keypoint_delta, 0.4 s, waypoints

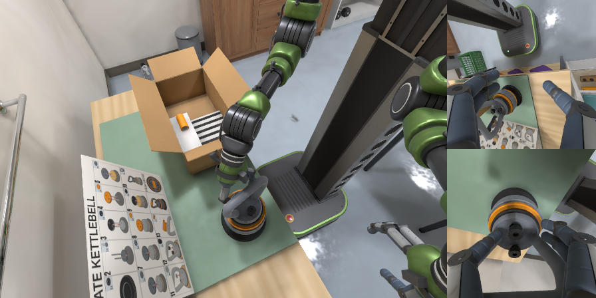R 16 611 252, 17 98 -10, 65 -3 76, 62, tips 0 -40 145, 12 39 146, -12 40 146. L 308 512 70, -3 90 43, 6 43 -90, 70, tips 0 44 145, 12 -43 147, -12 -43 147. Base. Camera 776, -4 83 55, 100 5 0

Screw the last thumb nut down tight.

R498503498508495501488502478t500508500i500492500m500492500 L500500500501502496500498504t500500500i500500500m500500500 B500500500
